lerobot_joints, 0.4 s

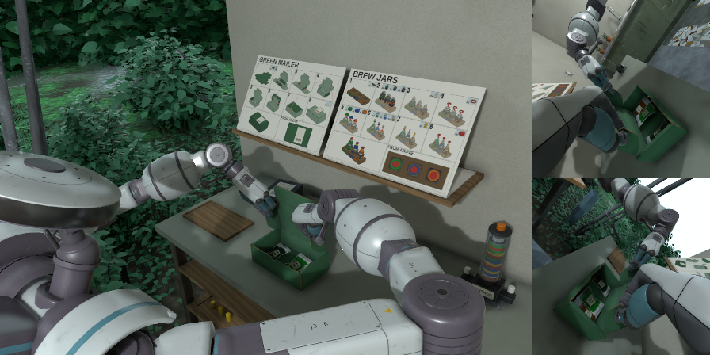R joints 126 48 -99 103 101 -35 -43, 786 -67 164, 41 9 -91, 5 99 12, 0, tips 22 49 153, 25 67 154, 9 55 79. L joints 94 44 -53 93 99 -67 -68, 808 128 165, 39 -17 -91, 17 98 -11, 0, tips 23 -49 152, 25 -67 154, 9 -55 79. Torso joints 381. Camera -79 -652 918, 67 58 -46, 63 -77 -7
{"right_j1.pos": 126.2, "right_j2.pos": 47.9, "right_j3.pos": -99.4, "right_j4.pos": 103.4, "right_j5.pos": 100.7, "right_j6.pos": -35.0, "right_j7.pos": -43.5, "right_grip.pos": 0, "right_thumb_x.pos": 21.9, "right_thumb_y.pos": 48.7, "right_thumb_z.pos": 153.0, "right_index_x.pos": 24.8, "right_index_y.pos": 66.6, "right_index_z.pos": 154.5, "right_middle_x.pos": 8.8, "right_middle_y.pos": 54.6, "right_middle_z.pos": 79.3, "left_j1.pos": 94.1, "left_j2.pos": 44.1, "left_j3.pos": -52.8, "left_j4.pos": 93.5, "left_j5.pos": 98.5, "left_j6.pos": -66.8, "left_j7.pos": -68.2, "left_grip.pos": 0, "left_thumb_x.pos": 22.6, "left_thumb_y.pos": -49.1, "left_thumb_z.pos": 152.3, "left_index_x.pos": 24.8, "left_index_y.pos": -67.0, "left_index_z.pos": 154.1, "left_middle_x.pos": 8.6, "left_middle_y.pos": -55.0, "left_middle_z.pos": 79.4, "t1.pos": 381.4}

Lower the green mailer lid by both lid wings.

{"right_j1.pos": 122.3, "right_j2.pos": 52.0, "right_j3.pos": -101.6, "right_j4.pos": 115.2, "right_j5.pos": 62.8, "right_j6.pos": -26.3, "right_j7.pos": -20.9, "right_grip.pos": 0, "right_thumb_x.pos": 22.3, "right_thumb_y.pos": 61.1, "right_thumb_z.pos": 149.0, "right_index_x.pos": 26.8, "right_index_y.pos": 53.7, "right_index_z.pos": 149.6, "right_middle_x.pos": 8.9, "right_middle_y.pos": 56.1, "right_middle_z.pos": 79.0, "left_j1.pos": 84.2, "left_j2.pos": 50.7, "left_j3.pos": -50.5, "left_j4.pos": 105.5, "left_j5.pos": 91.5, "left_j6.pos": -51.4, "left_j7.pos": -73.8, "left_grip.pos": 0, "left_thumb_x.pos": 23.4, "left_thumb_y.pos": -60.2, "left_thumb_z.pos": 148.5, "left_index_x.pos": 26.8, "left_index_y.pos": -55.1, "left_index_z.pos": 149.4, "left_middle_x.pos": 8.6, "left_middle_y.pos": -55.7, "left_middle_z.pos": 79.0, "t1.pos": 380.6}
